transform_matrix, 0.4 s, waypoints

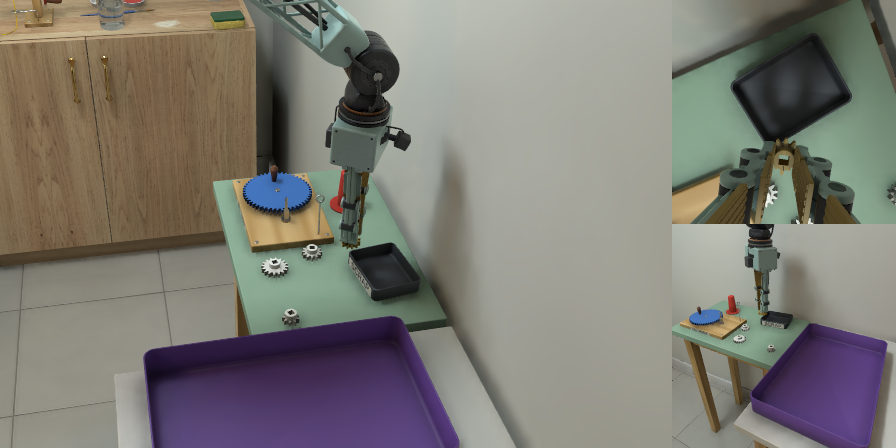R 1004 -3 902, -3 1 -100, -52 -86 1, 20. Camera 610 -1239 1830, 23 78 -58, 97 -25 5
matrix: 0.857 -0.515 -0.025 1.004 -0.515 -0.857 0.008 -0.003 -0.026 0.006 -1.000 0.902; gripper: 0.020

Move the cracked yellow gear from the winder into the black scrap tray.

matrix: 0.752 -0.659 0.002 1.060 -0.659 -0.752 -0.001 -0.040 0.002 -0.001 -1.000 0.882; gripper: 0.000
